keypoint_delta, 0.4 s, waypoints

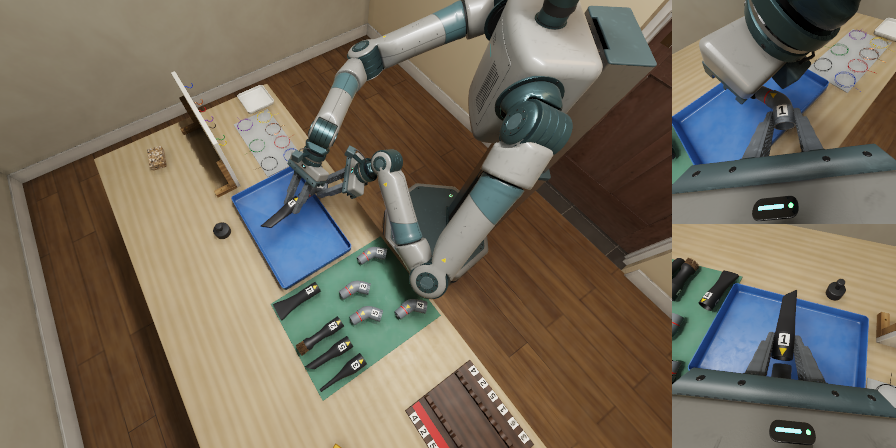R -152 884 484, -42 78 -47, -67 8 73, 36. L -54 879 546, -72 68 11, 13 -2 99, 36. Camera 995, -1 90 43, 100 1 0

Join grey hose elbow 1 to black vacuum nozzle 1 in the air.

R505500504492502509505499495 L494498495501504490503502509
